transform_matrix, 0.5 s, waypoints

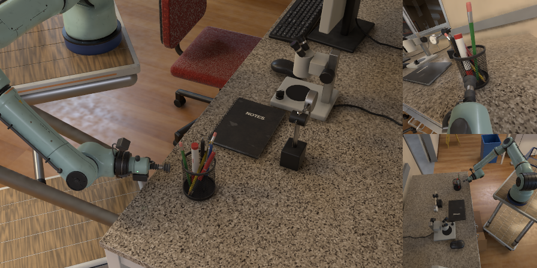R 355 -578 65, 93 -36 -6, -37 -93 0, 40. Camera 178 -1421 954, 22 71 -67, 95 -30 -1
matrix: 0.055 -0.365 0.929 0.355 -0.023 -0.931 -0.365 -0.578 0.998 -0.001 -0.059 0.065; gripper: 0.040

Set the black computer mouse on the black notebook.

matrix: 0.264 -0.425 0.866 0.400 -0.142 -0.905 -0.401 -0.520 0.954 -0.017 -0.299 0.088
